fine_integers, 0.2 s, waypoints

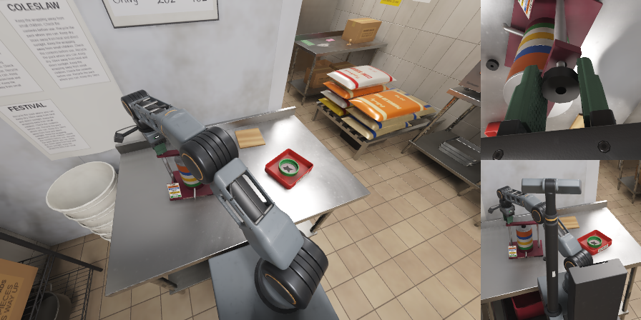R 581 288 264, 0 1 -100, 93 38 1, 30. Base. Head -18 48. Camera 15 142 747, 63 -21 -75, -31 -95 0
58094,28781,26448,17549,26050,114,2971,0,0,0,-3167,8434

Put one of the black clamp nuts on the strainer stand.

58005,28831,25984,17567,26043,113,128,3,0,-3,-3164,8434
